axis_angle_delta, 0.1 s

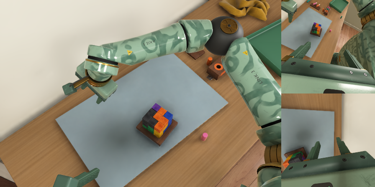R 615 -184 204, 34 4 -94, 94 -11 34, 54. L 357 20 347, -12 -73 -67, -99 7 11, 110. Base. Camera 266 57 848, 30 -42 -86, -83 -55 -2

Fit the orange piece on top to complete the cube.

done
